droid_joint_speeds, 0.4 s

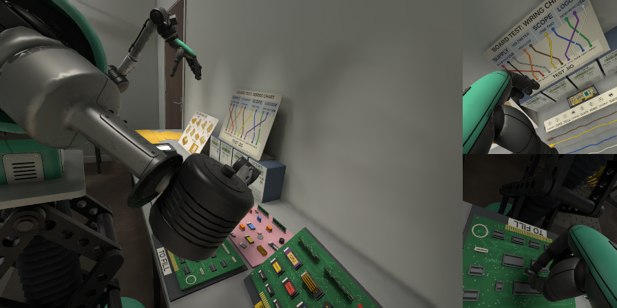R joints 48 47 -70 95 94 -91 -112, 329 -174 64, 2 1 -100, -90 44 -1, 0, tips 15 36 124, 16 55 126, 6 44 73, -10 40 65, -21 39 59. L joints 73 54 -28 114 67 -111 38, 450 264 498, -1 0 -100, -100 0 1, 96, tips 15 12 123, 21 -106 124, 4 -106 125, -13 -107 122, -28 -104 102. Torso joints 341. Base. Camera 79 -610 478, 56 77 -31, 82 -57 9

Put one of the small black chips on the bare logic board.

[-0.07, 0.06, -0.27, 0.32, -0.24, -0.05, -0.30, 1.00, 0.000, 0.000, 0.000, 0.000, 0.000, 0.000, 0.000, 0.000, 0.000, 0.000, 0.000, 0.000, 0.000, 0.000, 0.000, 0.01, 0.00, 0.00, -0.01, 0.00, 0.00, 0.00, 0.00, 0.000, 0.000, 0.000, 0.000, 0.000, 0.000, 0.000, 0.000, 0.000, 0.000, 0.000, 0.000, 0.000, 0.000, 0.000, -0.002, 0.000, 0.000, 0.000]
